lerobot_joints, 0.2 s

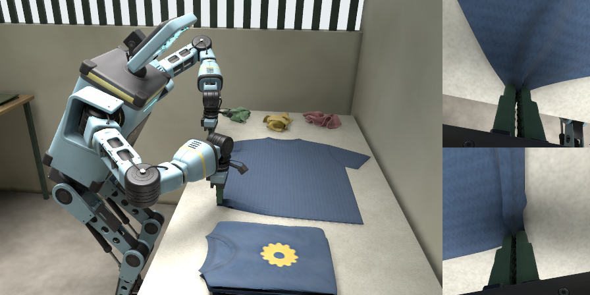R joints 98 48 -72 111 -104 97 -120, 480 -229 825, 0 -1 -100, 0 -100 1, 3. L joints -23 134 37 135 91 -56 78, 369 238 837, 0 0 -100, 1 -100 0, 5. Torso joints 361. Base. Camera 652 -1358 1540, -13 90 -41, 99 15 0
{"right_j1.pos": 97.5, "right_j2.pos": 47.7, "right_j3.pos": -71.6, "right_j4.pos": 111.1, "right_j5.pos": -104.1, "right_j6.pos": 96.6, "right_j7.pos": -120.1, "right_grip.pos": 3, "left_j1.pos": -23.5, "left_j2.pos": 134.0, "left_j3.pos": 37.2, "left_j4.pos": 135.1, "left_j5.pos": 90.9, "left_j6.pos": -55.9, "left_j7.pos": 77.9, "left_grip.pos": 4, "t1.pos": 361.3, "forward.pos": 0.0, "left.pos": 0.0, "turn_left.pos": 0.0}

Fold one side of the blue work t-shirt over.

{"right_j1.pos": 98.5, "right_j2.pos": 47.5, "right_j3.pos": -71.0, "right_j4.pos": 110.7, "right_j5.pos": -103.1, "right_j6.pos": 97.6, "right_j7.pos": -120.3, "right_grip.pos": 0, "left_j1.pos": -20.7, "left_j2.pos": 133.6, "left_j3.pos": 38.6, "left_j4.pos": 133.8, "left_j5.pos": 95.9, "left_j6.pos": -57.9, "left_j7.pos": 74.3, "left_grip.pos": 6, "t1.pos": 361.4, "forward.pos": -0.2, "left.pos": 0.1, "turn_left.pos": 0.0}
